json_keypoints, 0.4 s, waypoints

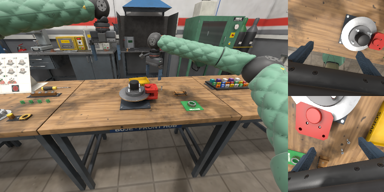R 824 -142 151, 1 0 -100, 85 52 0, 110. L 750 124 289, 0 0 -100, 0 -100 0, 110. Base. Head -6 31. Camera 153 -9 410, 85 -9 -53, -10 -99 0
{"right": {"points": [823.2, -141.4, 271.0, 768.6, -175.2, 150.7, 879.3, -107.8, 151.3]}, "left": {"points": [750.1, 123.8, 408.6, 749.7, 58.9, 288.5, 749.8, 188.9, 288.7]}, "base": [0.0, 0.0, 0.000], "head": [-0.101, 0.545]}

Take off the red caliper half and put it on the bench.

{"right": {"points": [760.0, -118.4, 280.7, 695.7, -123.5, 160.5, 824.9, -114.1, 160.8]}, "left": {"points": [750.0, 123.9, 408.3, 749.8, 58.9, 288.3, 749.8, 188.9, 288.4]}}
